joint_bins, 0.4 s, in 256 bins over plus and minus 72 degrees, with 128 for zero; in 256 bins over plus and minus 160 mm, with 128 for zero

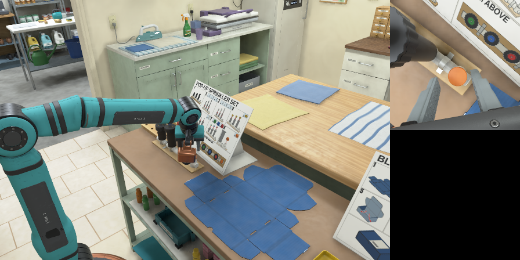R joints 29 -7 113 19 63 118, 581 -210 102, 32 16 -94, 45 -89 0, 45. Base. Camera -327 -784 793, 74 45 -49, 50 -87 -4

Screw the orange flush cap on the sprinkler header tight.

125 132 109 120 160 78 103 128 128 128
